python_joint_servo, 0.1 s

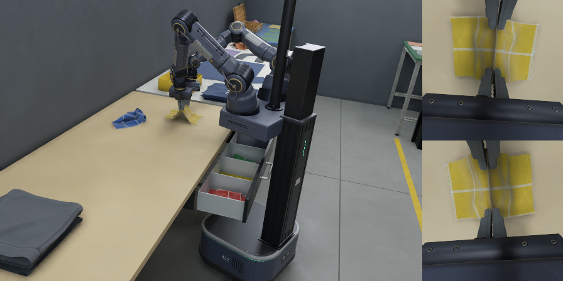R joints -2 70 35 86 -52 50 -50, 460 77 872, -9 24 -97, 94 35 0, 2. L joints 13 43 11 115 -37 21 -41, 429 158 873, 9 -25 -96, -94 -35 0, 3. Torso joints 581. Base. Camera -880 1708 1633, 52 -74 -42, -79 -61 8
right.servo_j([-0.040, 1.226, 0.614, 1.498, -0.906, 0.870, -0.867])
right.gripper.move(0.002)
left.servo_j([0.232, 0.742, 0.197, 2.008, -0.652, 0.371, -0.719])
left.gripper.move(0.003)
torso.move(0.581)
base.move(0.000, 0.000, 0.000)

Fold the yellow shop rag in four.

right.servo_j([-0.077, 1.222, 0.629, 1.468, -0.885, 0.902, -0.857])
right.gripper.move(0.000)
left.servo_j([0.295, 0.694, 0.244, 2.010, -0.626, 0.423, -0.776])
left.gripper.move(0.000)
